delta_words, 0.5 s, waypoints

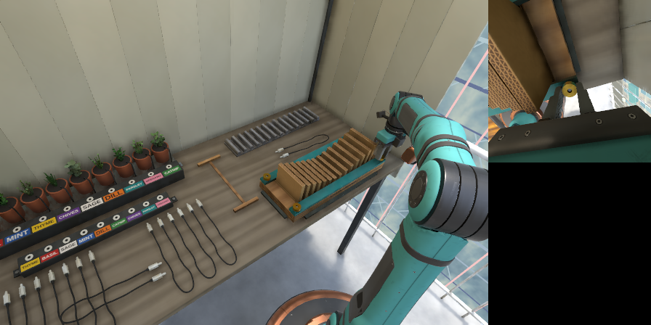R 549 738 800, 0 100 0, 87 0 49, 26. Base. Camera 805, 2 70 71, 100 -3 0

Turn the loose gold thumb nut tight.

R right 0 cw 1 open 16 B500500500
